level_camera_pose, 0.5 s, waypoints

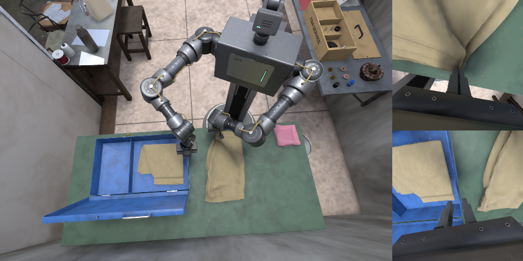R -84 1132 247, -4 97 -24, 99 7 12, 22. L 97 1295 452, 0 100 0, -100 0 -8, 2. Base. Camera 1333, -3 94 34, 100 3 0
R479783312496597476599507512022 L524824363500600500400500492002 B500500500

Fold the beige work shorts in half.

L524824364500600500400500492017
